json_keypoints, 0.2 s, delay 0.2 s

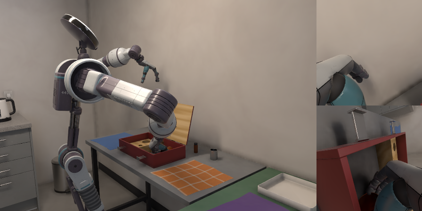R 460 -182 881, 67 11 -73, -36 91 -20, 50, tips 22 22 153, 30 92 154, 5 93 155. L 607 276 1307, 0 0 -100, -99 -12 0, 119, tips 22 14 152, 30 -130 154, 6 -130 154. Base. Camera -338 -1608 1493, 47 87 -18, 88 -48 -3
{"right": {"points": [379.1, -195.1, 968.5, 472.6, -213.8, 887.6, 447.1, -149.8, 873.8], "thumb": [21.6, 22.2, 153.0], "index": [30.1, 92.4, 154.4], "middle": [5.4, 93.2, 154.7]}, "left": {"points": [607.1, 275.8, 1426.7, 538.4, 267.5, 1306.4, 676.4, 284.5, 1306.9], "thumb": [21.5, 13.7, 151.9], "index": [29.9, -129.7, 153.6], "middle": [5.8, -130.2, 154.5]}, "base": [0.0, 0.0, 0.000]}

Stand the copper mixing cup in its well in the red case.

{"right": {"points": [379.6, -189.2, 974.9, 468.5, -203.9, 890.9, 449.5, -153.1, 880.2], "thumb": [23.6, 47.8, 148.0], "index": [29.8, 75.8, 151.4], "middle": [6.5, 82.4, 151.6]}, "base": [-0.2, -0.2, 0.000]}
